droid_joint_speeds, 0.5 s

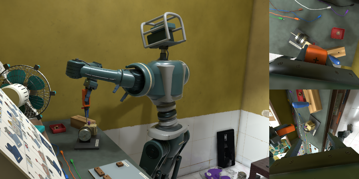R joints 102 42 -108 125 -85 32 -95, 368 12 1087, 7 71 -70, -6 -70 -71, 90. L joints 107 52 -102 119 -95 100 -49, 417 263 1098, 13 32 -94, 92 -40 0, 42. Torso joints 481. Base. Camera -700 1182 1440, 61 -77 -19, -78 -62 3

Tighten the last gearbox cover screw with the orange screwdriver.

[0.00, 0.00, 0.00, 0.00, 0.00, 0.00, 0.00, 0.18, 0.04, 0.01, 0.03, 0.01, 0.02, 0.03, -0.05, 0.71, 0.000, 0.000, 0.000, 0.000]
